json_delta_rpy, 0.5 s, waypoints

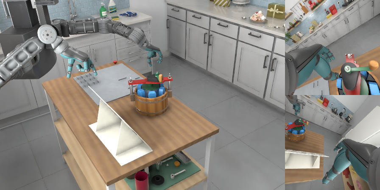R 399 -401 493, 0 0 -100, 98 18 0, 72, tips 15 -12 123, 16 105 124, 7 44 75, -10 40 66. L 684 128 301, 3 -1 -100, -76 -65 -1, 50, tips 15 -15 124, 24 -79 125, 7 -80 125, -10 -40 66. Base. Camera 783 -1483 1035, -10 85 -51, 99 8 -6

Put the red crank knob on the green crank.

{"right": {"position": {"x": -0.3, "y": 0.4, "z": -0.2}, "grip": 0.74, "thumb": {"thumb_x": -0.3, "thumb_y": 0.3, "thumb_z": -0.3}, "index": {"index_x": 0.1, "index_y": 0.2, "index_z": 0.0}, "middle": {"middle_x": 0.0, "middle_y": 0.1, "middle_z": -0.2}, "ring": {"ring_x": 0.0, "ring_y": 0.2, "ring_z": -0.6}}, "left": {"position": {"x": -102.7, "y": 172.9, "z": -23.2}, "rotation": {"roll": 0.3, "pitch": 0.6, "yaw": 14.8}, "thumb": {"thumb_x": 0.1, "thumb_y": 0.3, "thumb_z": 0.0}, "index": {"index_x": 0.0, "index_y": -0.2, "index_z": 0.0}, "middle": {"middle_x": 0.0, "middle_y": -0.1, "middle_z": 0.0}, "ring": {"ring_x": 0.0, "ring_y": 0.0, "ring_z": 0.1}}}
